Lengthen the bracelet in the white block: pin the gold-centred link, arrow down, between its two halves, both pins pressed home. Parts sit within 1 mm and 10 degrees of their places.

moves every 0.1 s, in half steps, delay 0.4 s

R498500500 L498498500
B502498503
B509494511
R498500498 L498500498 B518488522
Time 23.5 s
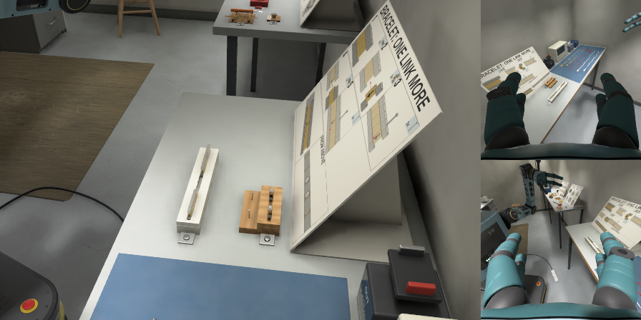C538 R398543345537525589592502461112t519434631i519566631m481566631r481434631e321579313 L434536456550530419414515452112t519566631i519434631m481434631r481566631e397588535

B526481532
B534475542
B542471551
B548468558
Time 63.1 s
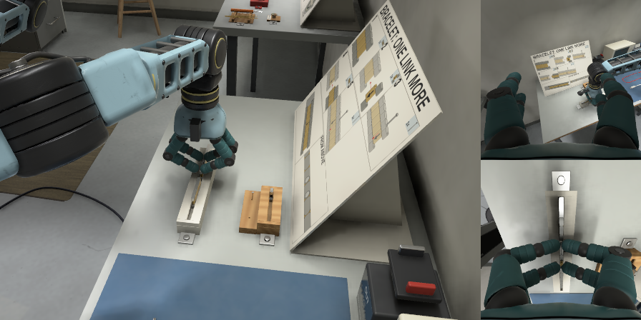C538 R487626406500600496599500488000t519493609i519508609m481508609r481492609e455559339 L458536459588530464458515410112t519566631i519434631m481434631r481566631e381588500

Rt500502499i500497498
hold
hold
R497494497i500498500m500498499r500502499
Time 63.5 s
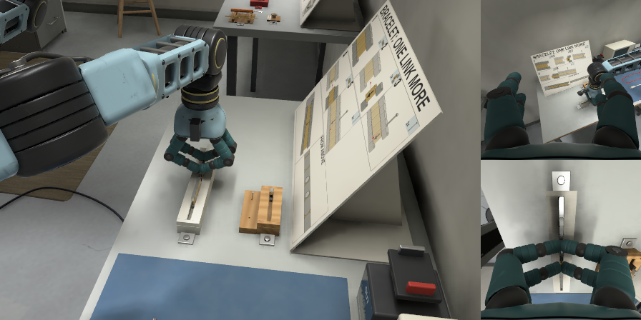C538 R487626406500600496599500488000t519495608i519506608m481506609r481494609e455559339 L458536459588530464458515410112t519566631i519434631m481434631r481566631e381588500

R497490497i500498499
R497486497
R498484498t500501499
hold
R500492498
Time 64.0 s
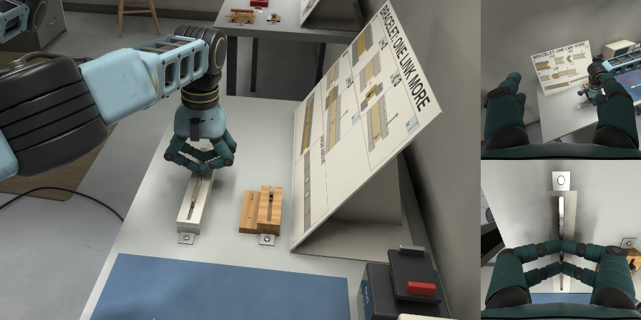C538 R486626406500600496599500488000t519495609i519506609m481506609r481494609e455559339 L458536459588530464458515410112t519566631i519434631m481434631r481566631e381588500

hold
hold
hold
R495496497500516500500
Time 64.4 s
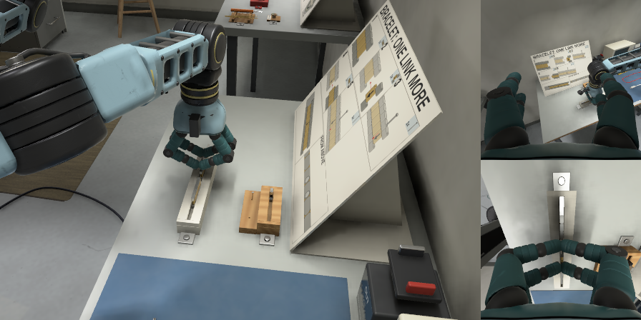C538 R486624406500600496599500488000t519495609i519506609m481506609r481494609e455558339 L458536459588530464458515410112t519566631i519434631m481434631r481566631e381588500

R493494497500532500500
R489494498500546500500
R489494498500552500500
R489494498500552500500
R489494498500552500500
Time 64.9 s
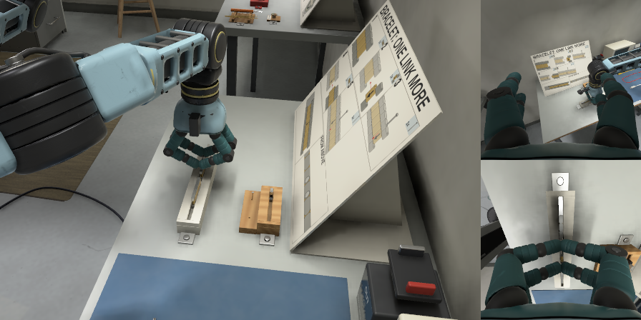C538 R486624406499600496599500485000t519495609i519506609m481506609r481494609e455558339 L458536459588530464458515410112t519566631i519434631m481434631r481566631e381588500

R491494496500552500500i500497498m500497498r500503498
R491496496500554500500t500502499
R491496496500554500500i500497497m500496497r500504497
R491496496500554500500
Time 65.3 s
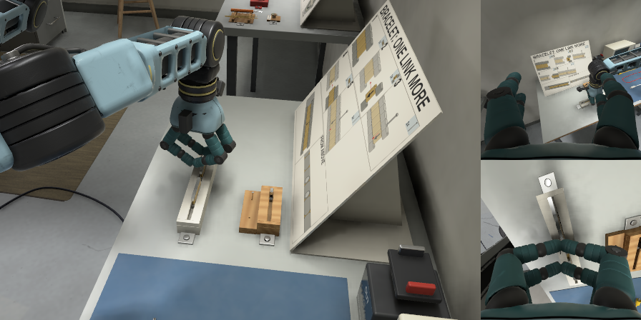C538 R485623406499600497591500459000t519495609i519506609m481506609r481494609e455557339 L458536459588530464458515410112t519566631i519434631m481434631r481566631e381588500

R491496496500552500500i500496497
R491496496500552500500
R491496498500552500500
R493498497500552500500e495488503
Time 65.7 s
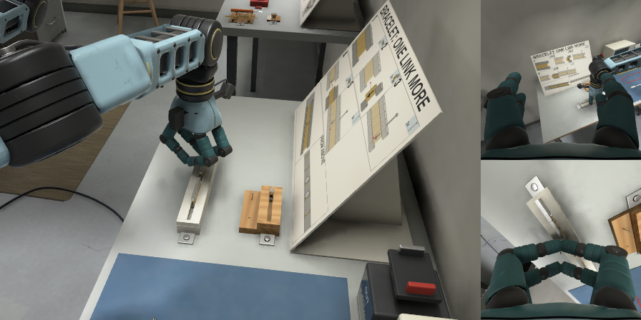C538 R484622406498600497576500435000t519495609i519506609m481506609r481494609e454556338 L458536459588530464458515410112t519566631i519434631m481434631r481566631e381588500

R493498495500554500500
R493498495500554500500
R493498495500554500500
R495496495500552500500
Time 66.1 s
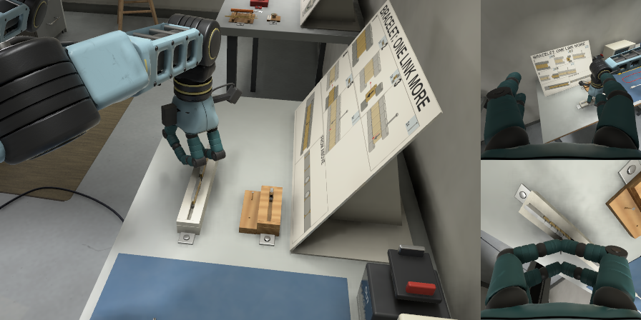C538 R483622406497600498555500416000t519495609i519506609m481506609r481494609e454554337 L458536459588530464458515410112t519566631i519434631m481434631r481566631e381588500

R495498495500552500500
R495498495500552500500
R497498497500554502500
R497498497500554500500
